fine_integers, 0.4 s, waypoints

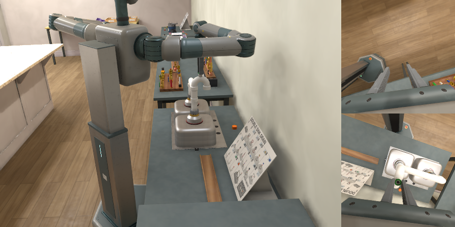R 451 -168 449, 0 0 -100, 51 86 0, 23. L 280 590 408, 0 0 -100, 77 64 0, 60. Base. Camera -807 -1394 984, 58 70 -42, 76 -65 -4
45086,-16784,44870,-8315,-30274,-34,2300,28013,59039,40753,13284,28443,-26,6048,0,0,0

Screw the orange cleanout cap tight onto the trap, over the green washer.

45063,-16797,45330,-8320,-30277,-33,3500,28034,59040,40745,13285,28443,-30,6048,12,9,4
